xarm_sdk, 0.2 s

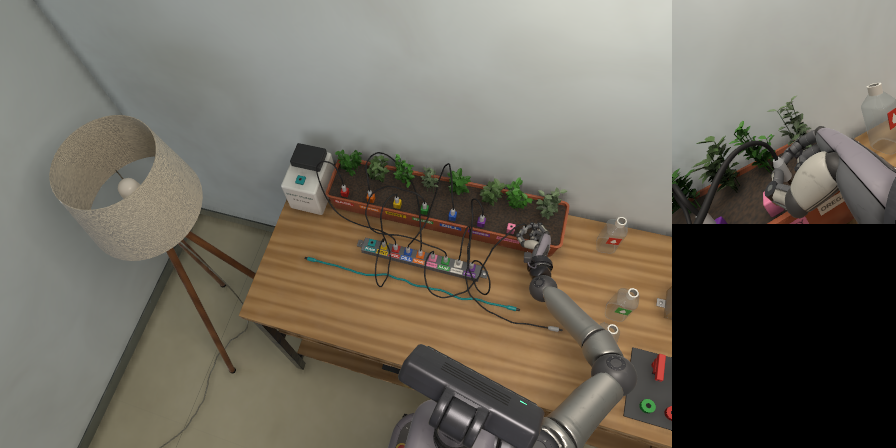R 690 -57 959, 57 77 -29, 80 -59 0, 3, tips 15 27 90, 15 48 91, 5 38 52, -8 36 47. Base. Camera -79 6 2460, 38 27 -89, 33 -93 -15
arm.set_servo_cartesian([689.6, -56.5, 959.3, -179.7, -73.4, 53.2])
arm.set_gripper_position(29)
arm.move_thumb(14.9, 27.3, 90.1)
arm.move_index(15.4, 47.8, 91.3)
arm.move_middle(5.4, 37.5, 52.3)
arm.move_ring(-8.4, 36.4, 47.0)
base.move(0.0, 0.0, 0.0)

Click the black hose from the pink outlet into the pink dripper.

arm.set_servo_cartesian([705.3, -31.8, 950.7, -177.9, -75.4, 51.5])
arm.set_gripper_position(0)
arm.move_thumb(16.1, 33.6, 87.5)
arm.move_index(16.3, 41.6, 87.6)
arm.move_middle(5.4, 37.5, 52.2)
arm.move_ring(-8.3, 35.7, 46.8)
base.move(0.0, 0.1, 0.0)
